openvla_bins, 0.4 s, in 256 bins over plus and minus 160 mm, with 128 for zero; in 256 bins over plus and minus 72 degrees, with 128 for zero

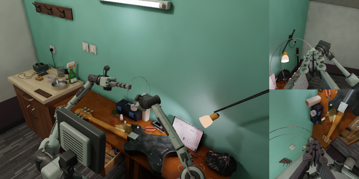R 9 73 1090, -28 7 96, -54 82 -22, 0. L -37 -15 996, 82 20 -53, -55 4 -84, 0. Camera 1788, 3 -86 -52

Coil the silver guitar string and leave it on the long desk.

124 131 128 173 139 113 0 128 128 128 128 128 128 0
